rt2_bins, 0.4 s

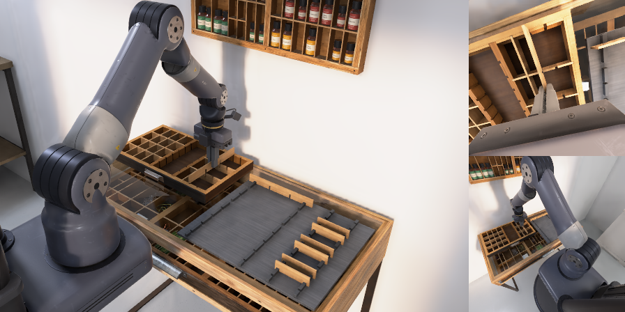R 577 75 53, 0 -1 -100, -1 -100 1, 3. Base. Camera -343 -670 780, 70 50 -51, 60 -80 3

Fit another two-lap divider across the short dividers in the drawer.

0 128 128 124 129 127 128 255 128 128 128
